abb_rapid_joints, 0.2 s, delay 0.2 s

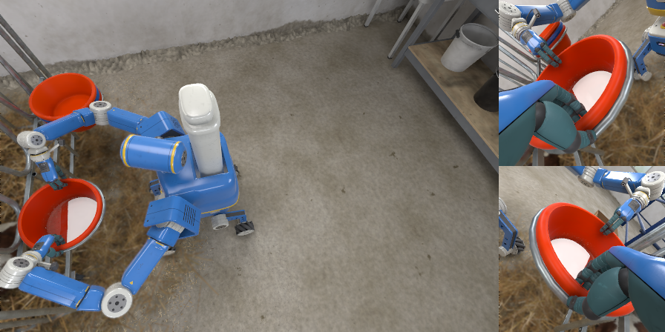R joints 73 54 -41 92 111 -85 -36, 547 -98 552, 0 0 -100, -1 100 0, 16, tips 17 32 124, 22 62 125, 4 65 125. L joints 63 63 -31 91 113 -92 -45, 544 204 547, 0 0 -100, -1 100 0, 19, tips 16 -33 124, 21 -67 125, 4 -66 125. Torso joints 23. Base. Camera -100 548 1640, -16 -43 -89, -96 26 5
T_ROB_R: MoveAbsJ [72.8,54.4,-41.1,91.6,110.8,-85.2,-36.2], vmax, fine, tool0;
T_ROB_R: g_MoveTo 16.3;
T_ROB_R: Set_thumb [16.5,32.0,123.6];
T_ROB_R: Set_index [21.8,62.0,125.1];
T_ROB_R: Set_middle [4.4,64.6,125.2];
T_ROB_L: MoveAbsJ [63.3,63.0,-31.5,90.6,113.0,-92.5,-45.0], vmax, fine, tool0;
T_ROB_L: g_MoveTo 19.2;
T_ROB_L: Set_thumb [15.6,-32.7,123.8];
T_ROB_L: Set_index [21.2,-67.3,125.4];
T_ROB_L: Set_middle [4.4,-66.4,125.1];
Set_torso [23.4];
Set_base [0.0,0.0,0.0];

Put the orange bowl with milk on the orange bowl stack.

T_ROB_R: MoveAbsJ [73.6,54.2,-41.0,90.6,111.5,-86.3,-35.8], vmax, fine, tool0;
T_ROB_R: g_MoveTo 1.7;
T_ROB_R: Set_thumb [19.6,57.8,113.7];
T_ROB_R: Set_index [20.3,43.0,117.1];
T_ROB_R: Set_middle [4.6,54.1,121.0];
T_ROB_L: MoveAbsJ [64.5,62.8,-31.4,89.6,113.6,-93.7,-44.4], vmax, fine, tool0;
T_ROB_L: g_MoveTo 3.8;
T_ROB_L: Set_thumb [15.6,-41.0,121.7];
T_ROB_L: Set_index [21.3,-60.2,123.3];
T_ROB_L: Set_middle [4.4,-62.4,124.1];
Set_base [0.0,0.1,0.0];
